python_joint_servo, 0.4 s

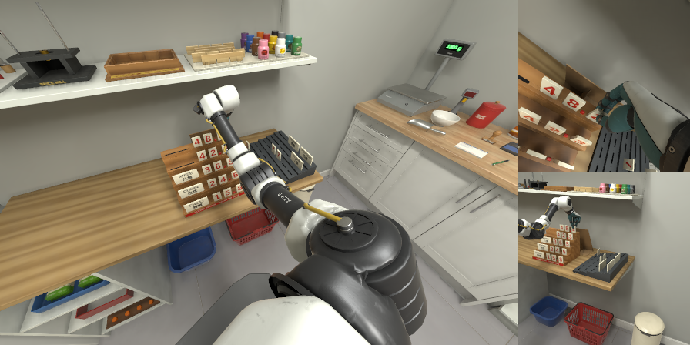R joints 53 19 68 7 -80 8, 656 -416 254, 7 -1 -100, 95 -30 7, 2, tips 15 39 124, 24 55 125, 7 55 125, -10 42 56, -22 42 51. Torso joints 441. Base. Head -45 46. Camera 51 -61 686, 49 -49 -72, -70 -71 0
arm.servo_j([0.919, 0.325, 1.181, 0.128, -1.404, 0.141])
arm.gripper.move(0.002)
arm.move_thumb(0.015, 0.039, 0.124)
arm.move_index(0.024, 0.055, 0.125)
arm.move_middle(0.007, 0.055, 0.125)
arm.move_ring(-0.010, 0.042, 0.056)
arm.move_little(-0.022, 0.042, 0.051)
torso.move(0.441)
base.move(0.000, 0.000, 0.000)
head.move(-0.781, 0.798)

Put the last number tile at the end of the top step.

arm.servo_j([0.913, 0.325, 1.176, 0.128, -1.395, 0.142])
arm.gripper.move(0.000)
arm.move_thumb(0.016, 0.050, 0.121)
arm.move_index(0.023, 0.050, 0.123)
arm.move_middle(0.006, 0.049, 0.123)
arm.move_ring(-0.010, 0.041, 0.056)
head.move(-0.779, 0.798)
